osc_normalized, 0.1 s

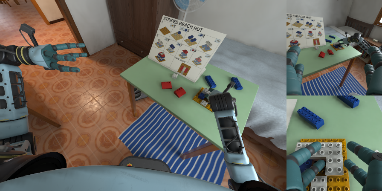R 503 -357 778, 61 -46 -64, -60 -80 1, 43, tips 19 -30 131, 19 30 131, -19 26 130, -19 -25 130. L 431 281 1030, 29 -95 -13, -93 -31 21, 112, tips 19 66 131, 19 -66 131, -19 -66 131, -19 66 131. Base. Camera 124 9 1260, 58 7 -81, 12 -99 0

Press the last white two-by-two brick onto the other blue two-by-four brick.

[0.000, 0.000, 0.000, 0.000, 0.000, 0.000, 0.23, 0.000, 0.000, 0.000, 0.000, 0.000, 0.000, 0.000, 0.000, 0.000, 0.000, 0.000, 0.000, 0.000, 0.000, 0.000, 0.000, 0.000, 0.000, -1.00, 0.000, 0.000, 0.000, 0.000, 0.000, 0.000, 0.000, 0.000, 0.000, 0.000, 0.000, 0.000, 0.000, 0.000, 0.000]
